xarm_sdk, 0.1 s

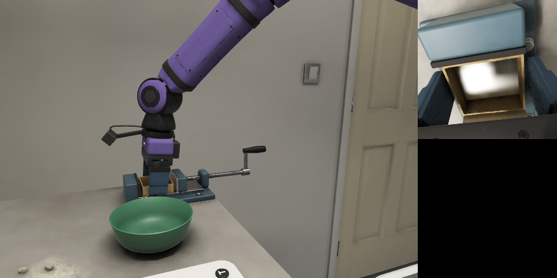R 750 458 949, 0 11 -99, 100 -1 0, 81. Camera 129 556 1176, 92 -34 -21, -34 -94 0
arm.set_servo_cartesian([750.3, 457.9, 948.7, -179.9, -6.1, 89.6])
arm.set_gripper_position(735)

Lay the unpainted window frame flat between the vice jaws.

arm.set_servo_cartesian([750.5, 455.7, 974.5, -179.9, -6.3, 89.8])
